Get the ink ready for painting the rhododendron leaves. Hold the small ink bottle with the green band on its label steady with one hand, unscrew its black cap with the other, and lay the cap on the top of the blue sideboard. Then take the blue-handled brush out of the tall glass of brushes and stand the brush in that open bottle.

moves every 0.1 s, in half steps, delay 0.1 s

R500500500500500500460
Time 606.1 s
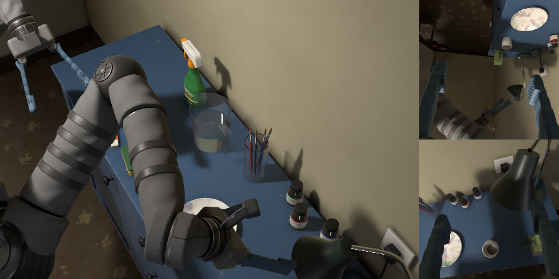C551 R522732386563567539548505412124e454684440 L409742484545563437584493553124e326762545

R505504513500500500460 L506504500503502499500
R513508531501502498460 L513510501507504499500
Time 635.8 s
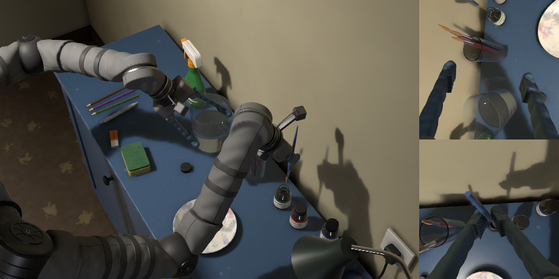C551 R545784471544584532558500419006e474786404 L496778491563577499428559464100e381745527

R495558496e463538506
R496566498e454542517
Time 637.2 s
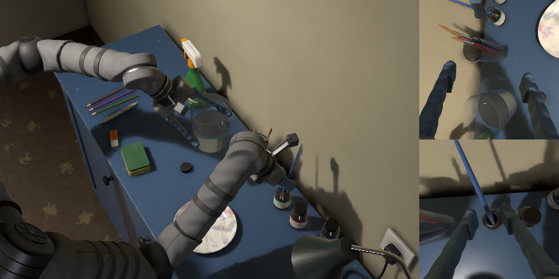C551 R543805470544584532559500419036e461798406 L496778491563577499428559464100e381745527

R483490489
R466480473
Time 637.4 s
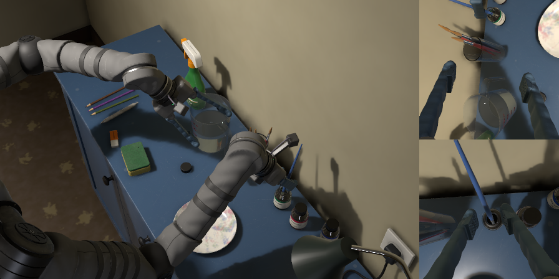C551 R543805470544584532559500419036e461798405 L496778491563577499428559464100e381745527

R452466449500496500500
R451456430501494498540
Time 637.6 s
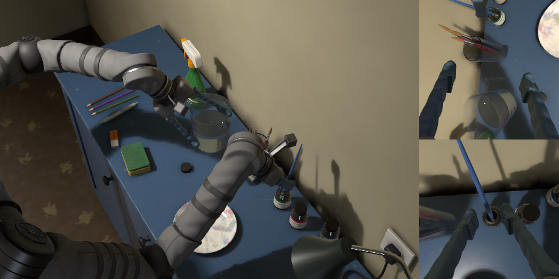C551 R540803467544584532559500419036e461799401 L496778491563577499428559464100e381745527

R466450405501488498540
R481446390503484497540
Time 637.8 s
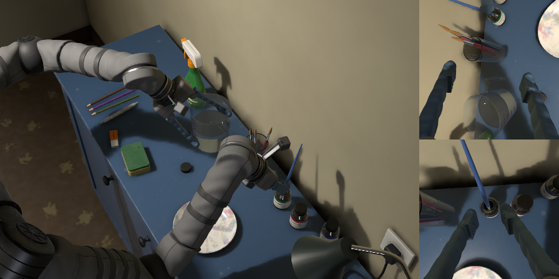C551 R536799461544583533560500420036e463801394 L496778491563577499428559464100e381745527

R493444382503480497540e525496404
R498444386503480497540e522492412
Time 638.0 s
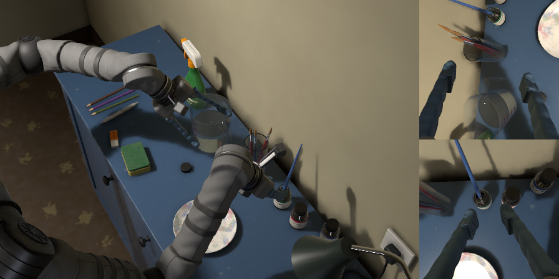C551 R535795451543582536564500423045e465801385 L496778491563577499428559464100e381745527

R497452403503482497540
R499464426503486499524
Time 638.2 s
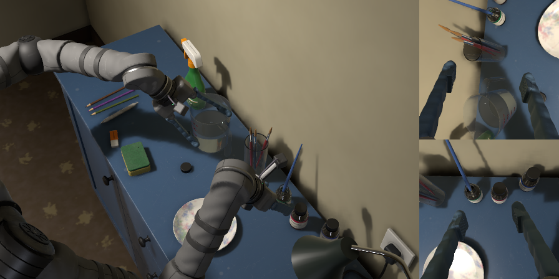C551 R534790442542581540569500427076e466800379 L496778491564577499428559464100e381745527

R500478454
hold
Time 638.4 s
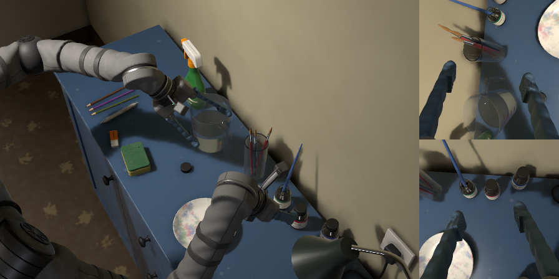C551 R534787435541581542572500430094e467799374 L496778491564577499428559464100e381745527

hold
hold
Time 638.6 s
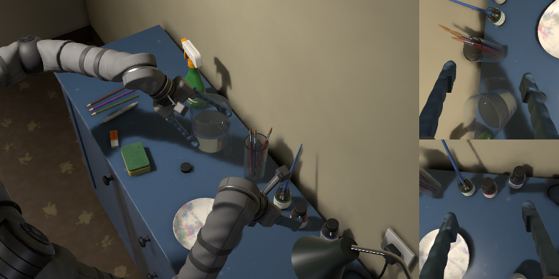C551 R534786434541581543572500431100e468799374 L496778491563577499428559464100e381745527

hold
hold
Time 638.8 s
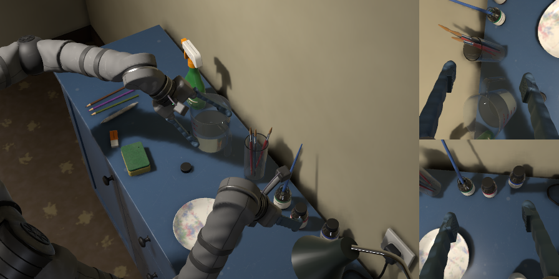C551 R534786434541581542572500431100e468799373 L496778491563577499428559464100e381745527

hold
hold
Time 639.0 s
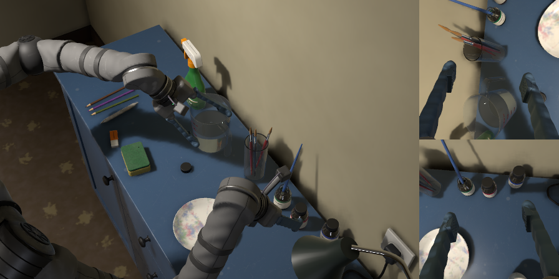C551 R534786434541581542572500431100e468799373 L496778491563577499428559464100e381745527

hold
hold
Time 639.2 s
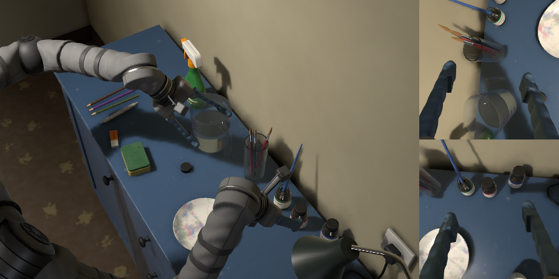C551 R534786434541581542572500431100e468799373 L496778491563577499428559464100e381745527

hold
hold
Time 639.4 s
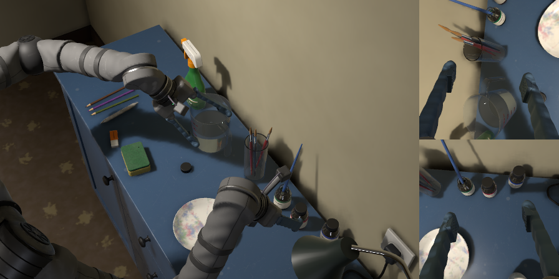C551 R534786434541581542572500431100e468799373 L496778491563577499428559464100e381745527

done
